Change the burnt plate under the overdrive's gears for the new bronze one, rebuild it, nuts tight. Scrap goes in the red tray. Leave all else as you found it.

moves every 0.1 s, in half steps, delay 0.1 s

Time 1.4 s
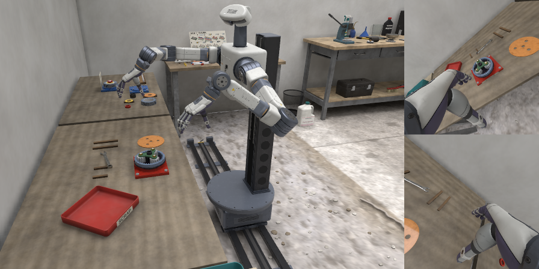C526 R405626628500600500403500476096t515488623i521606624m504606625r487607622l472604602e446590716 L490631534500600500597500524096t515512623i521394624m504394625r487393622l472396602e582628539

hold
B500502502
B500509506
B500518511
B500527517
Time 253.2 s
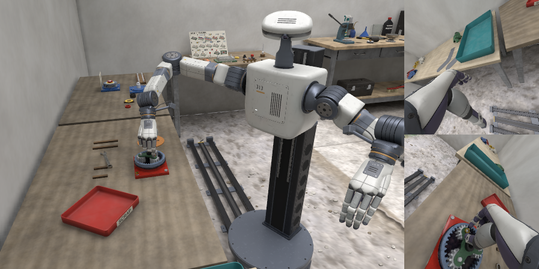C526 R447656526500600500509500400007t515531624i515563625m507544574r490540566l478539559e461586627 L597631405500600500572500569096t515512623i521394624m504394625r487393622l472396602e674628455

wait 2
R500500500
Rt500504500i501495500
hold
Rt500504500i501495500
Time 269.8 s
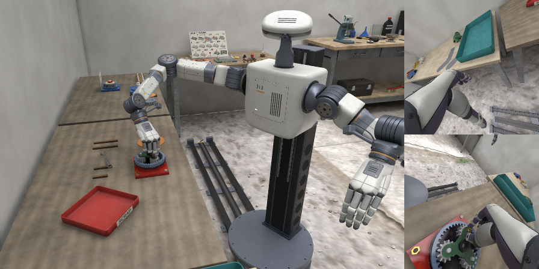C526 R447657526500600500561500421002t515534624i516559626m507544574r490540566l479539559e457587616 L597631405500600500572500569096t515512623i521394624m504394625r487393622l472396602e674628456

Rt501512496m500500497r500500497l501500497
Rm500500497r500500497l501501498
Rm500500497l501500498
R500500500500496500500m500500497r500500497l500500498
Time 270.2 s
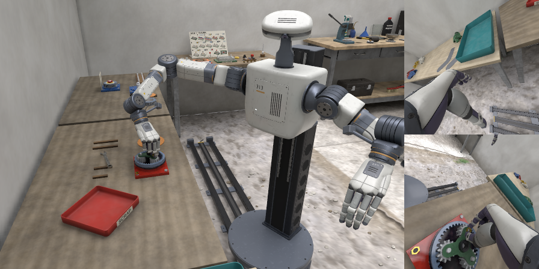C526 R447658526500600500561500421001t515535624i516558626m507544570r490540562l479539556e457587616 L597631405500600500572500569096t515512623i521394624m504394625r487393622l472396602e674628456

R500500500500478500500
R500500500500454500500m500500497r500501497l500500498
R502500498502424500500
R502500498502404500500m500500497r500501498l500501498
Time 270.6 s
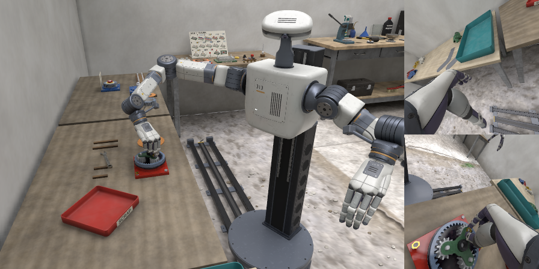C526 R447658526500600500572500431001t515535624i516558626m507544567r490540559l479539553e456587613 L597631405500600500572500569096t515512623i521394624m504394625r487393622l472396602e674628456

R502500498500392500500
R502500500500392498500e490494403
R502498500500392500500t502512496m500501499r500501499l500501499
R500498500502392500500
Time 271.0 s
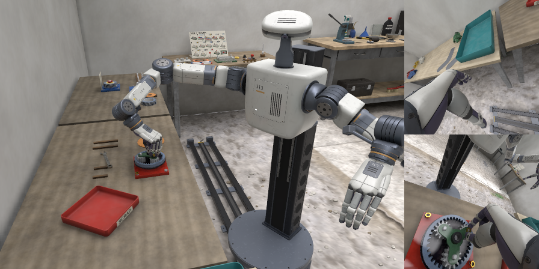C526 R447658526500600499600500493001t515535624i516558625m507544564r490541557l478540552e453588595 L597631405500600500572500569096t515512623i521394624m504394625r487393622l472396602e674628456

R500500502502392500500
R500500502502390500500r499502499l500501500
R500500502500390500500
R500498502500390500500e506482465
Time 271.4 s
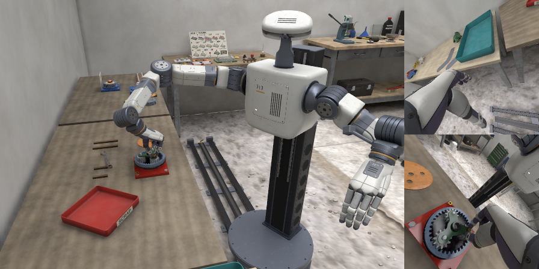C526 R447658526500600500578500562002t515535624i516558625m507545563r490542556l478541551e453587581 L597631404500600500572500569096t515512623i521394624m504394625r487393622l472396602e674628455

R498498502500392500500
R498500502502392502500
R498500500500392502500e504474501
R498498500500392500500
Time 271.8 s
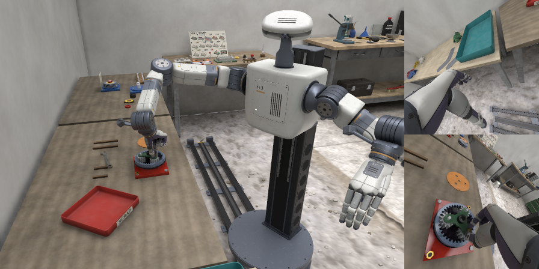C526 R447657527500600500515500599002t514535624i516558625m507545563r489543556l478542551e454583576 L597631404500600500572500569096t515512623i521394624m504394625r487393622l472396602e674628456

R498498500500392500500
R496500499500392500500
R496500499500392500500
R498498500500390500500e501478563
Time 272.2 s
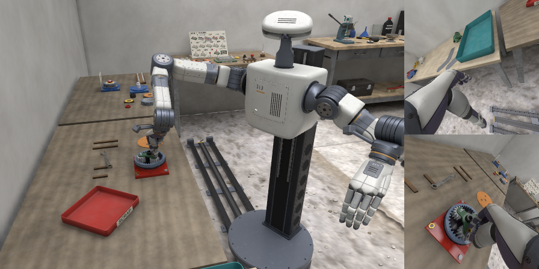C526 R447657527500600500444500583002t514535624i516558625m507545563r489543556l478542551e454579581 L597631404500600500572500569096t515512623i521394624m504394625r487393622l472396602e674628455

R498498500500390500500
R498500500500392500500t504512496e502510596
R498500498500392500500e503534612
R498500498500392500500e512542622
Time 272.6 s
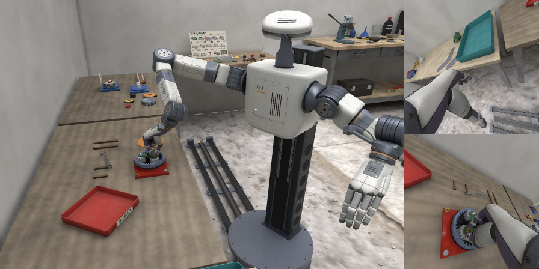C526 R447657527500600501402500522002t514535624i516558625m507545563r489543556l478542551e454577596 L597631404500600500572500569096t515512623i521394624m504394625r487393622l472396602e674628455

R498498498498392500500
R498500498498392500500e529540615
R500498498498398500500
R500500498500402502500
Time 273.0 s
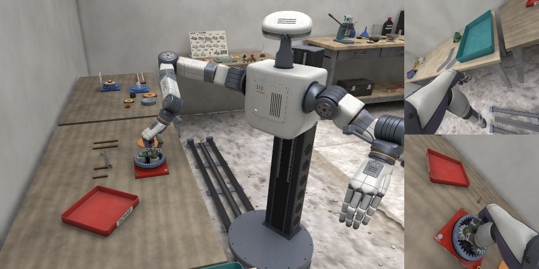C526 R447657527501600501413501451002t516534624i516558625m507545563r489543556l478542551e458585618 L597631405500600500572500569096t515512623i521394624m504394625r487393622l472396602e674628455

R500498498500416502500
R500498500498434500500
R500498500498460500500
R500500500500482500500
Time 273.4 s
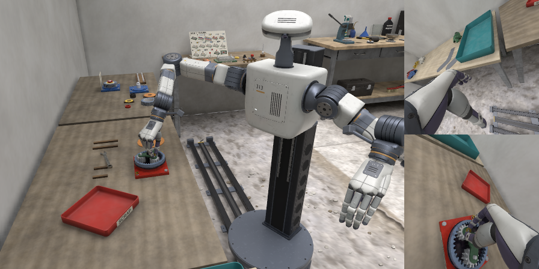C526 R447657526500600501454500411002t516534624i516557625m507545563r489543556l478542551e462588628 L597631405500600500572500569096t515512623i521394624m504394625r487393622l472396602e674628456

R502500500
R502498500
R500496500
R500494500
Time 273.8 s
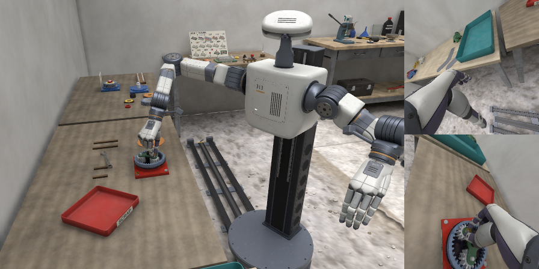C526 R447657527500600500461500408002t516535624i516558625m507545563r489543556l478542551e462588629 L597631404500600500572500569096t515512623i521394624m504394625r487393622l472396602e674628456

R500490500
R500488500
R500492500
hold
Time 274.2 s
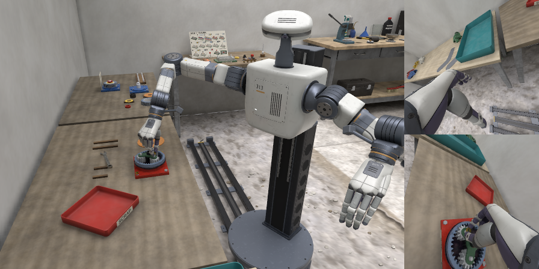C526 R447655526500600500461500408002t516535624i516558625m507545563r489543556l478542551e463587629 L597631405500600500572500569096t515512623i521394624m504394625r487393622l472396602e674628456

hold
R505500497500518500500
R509500493500538500500
R518500489500562500500e483502467
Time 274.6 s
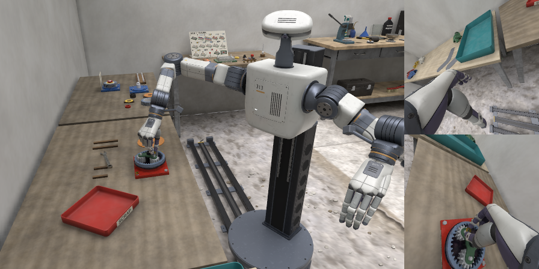C526 R447655526500600501458500409002t516535624i516558625m507545563r489543556l478542551e462587629 L597631405500600500572500569096t515512623i521394624m504394625r487393622l472396602e674628456

R523500486500582500500
R525500484500596500500
R523498482500602502500
R525500482500602502500
